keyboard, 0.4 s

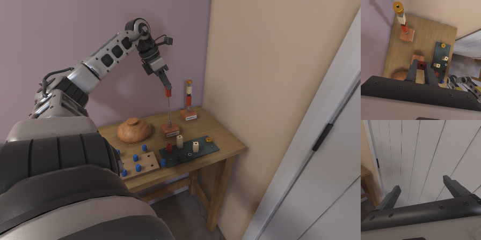R 460 84 -227, 56 18 81, 79 -43 -44, 110. L -51 226 592, 39 91 17, 40 0 -92, 18. Base. Head 55 33. Camera 465, 0 55 84, 100 0 0

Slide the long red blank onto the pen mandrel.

L> f57 x6
